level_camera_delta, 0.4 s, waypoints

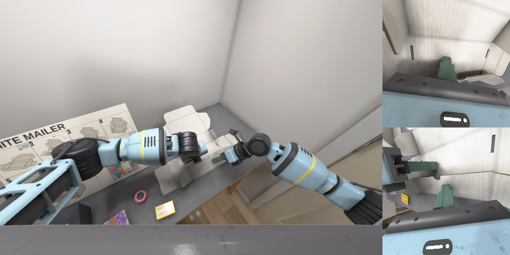R 110 534 291, -65 75 10, 65 48 59, 0. L 29 550 318, 19 93 31, 89 -30 35, 0. Base. Head 0 47. Camera 567, 0 73 68, 100 0 0

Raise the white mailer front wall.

R536484452505506489500 L500509497498500501500 B500500500
